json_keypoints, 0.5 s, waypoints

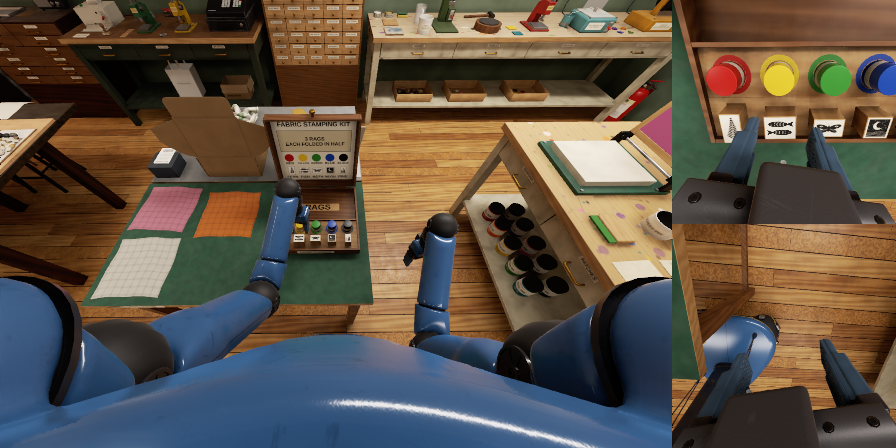R 420 -293 908, 0 0 -100, 28 -96 0, 76. L 544 144 913, 0 -1 -100, -18 -98 1, 53. Base. Head 0 58. Camera 99 0 1657, 53 0 -85, 0 -100 0
{"right": {"points": [420.1, -292.1, 1028.2, 406.8, -246.6, 908.0, 433.5, -338.7, 908.5]}, "left": {"points": [544.4, 144.8, 1033.3, 537.7, 108.0, 913.5, 550.9, 180.2, 913.1]}, "base": [0.0, 0.0, 0.000], "head": [0.001, 1.012]}

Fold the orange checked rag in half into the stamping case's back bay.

{"right": {"points": [492.7, -243.3, 1036.1, 467.0, -206.9, 916.2, 517.4, -280.2, 916.1]}, "left": {"points": [573.9, 135.4, 1059.1, 555.1, 103.1, 939.3, 591.9, 166.5, 938.9]}, "base": [-0.1, 0.3, 0.000], "head": [0.004, 1.012]}
